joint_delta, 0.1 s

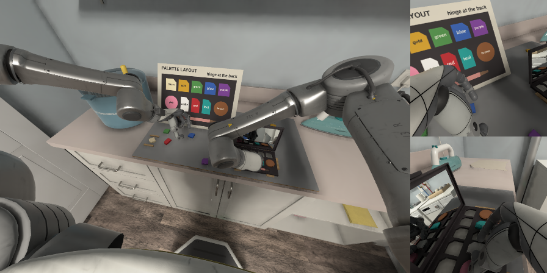R joints 96 26 -103 112 -107 104 33, 496 -98 23, 55 -1 -84, -7 -100 -4, 7, tips 17 35 122, 18 69 124, 7 48 73, -11 44 65. L joints 98 82 -108 123 -109 23 -106, 518 174 111, -8 -45 -89, -99 17 0, 28, tips 15 -20 122, 17 -81 124, 7 -47 80, -11 -43 71. Torso joints 723. Base. Head 11 47. Camera 134 17 522, 67 13 -73, 19 -98 0

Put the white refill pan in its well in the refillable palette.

R501500498499501497496503t500497500i500500500m500500500r500500500 L498500503502493502508501t500500500i500500500m500500500r500500500 T501 B500500500
